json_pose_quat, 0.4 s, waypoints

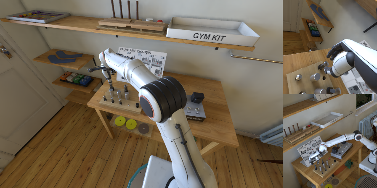R 552 629 137, 4 3 -100, 73 69 5, 41, tips 21 35 177, 34 98 178, 9 98 178, -14 57 93, -30 56 84. Base. Head 19 47. Camera 16 185 680, 64 22 -73, 32 -95 0
{"arm": {"position": [0.552, 0.629, 0.137], "rotation": [0.013, 0.396, 0.918, 0.023], "gripper": 0.041, "thumb": [0.021, 0.035, 0.177], "index": [0.034, 0.098, 0.178], "middle": [0.009, 0.098, 0.178], "ring": [-0.014, 0.057, 0.093], "little": [-0.030, 0.056, 0.084]}, "base": [0.000, 0.000, 0.000], "head": [0.329, 0.824]}

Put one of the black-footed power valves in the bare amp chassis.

{"arm": {"position": [0.553, 0.629, 0.115], "ring": [-0.014, 0.058, 0.093], "little": [-0.031, 0.056, 0.084]}, "head": [0.328, 0.824]}
